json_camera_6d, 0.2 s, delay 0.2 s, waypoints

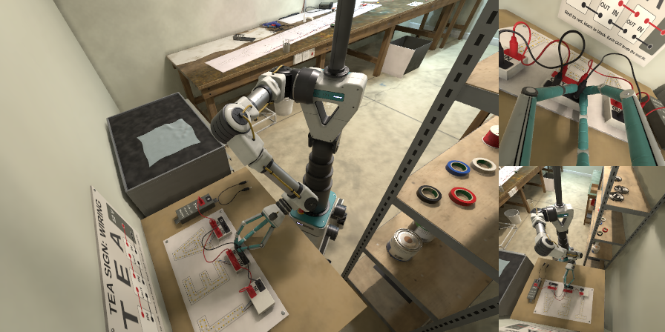R -41 291 826, -76 65 -2, -49 -56 67, 6, tips 0 -15 199, 5 5 197, -3 5 196. Base. Camera 835, -11 -69 -72
{"arm": {"position": [-0.041, 0.291, 0.826], "rotation": [-0.422, -0.516, -0.745, -0.494, -0.559, 0.666], "gripper": 0.006, "thumb": [0.000, -0.015, 0.199], "index": [0.005, 0.005, 0.197], "middle": [-0.003, 0.005, 0.196]}, "base": [0.000, 0.000, 0.000]}

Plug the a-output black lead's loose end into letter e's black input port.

{"arm": {"position": [-0.041, 0.292, 0.828], "rotation": [-0.438, -0.500, -0.747, -0.493, -0.561, 0.665], "gripper": 0.000, "thumb": [0.000, -0.013, 0.199], "index": [0.004, 0.004, 0.197], "middle": [-0.002, 0.004, 0.196]}, "base": [0.001, 0.000, 0.000]}
